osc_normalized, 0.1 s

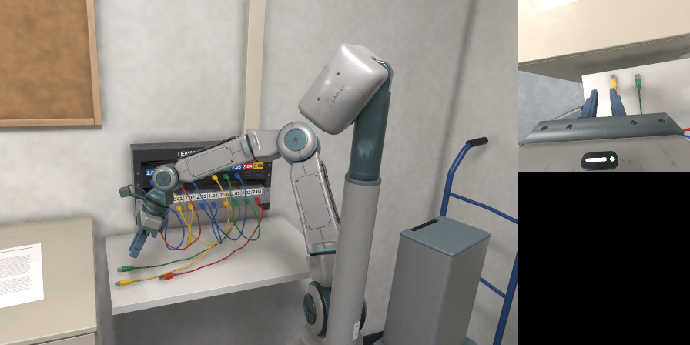R 542 262 120, 15 40 -91, 94 -35 0, 22. Base. Camera -416 627 660, 74 -61 -30, -62 -78 5

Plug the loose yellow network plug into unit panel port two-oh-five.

[0.047, 0.004, -0.108, 0.007, -0.010, 0.024, 0.60, 0.000, 0.000, 0.000]
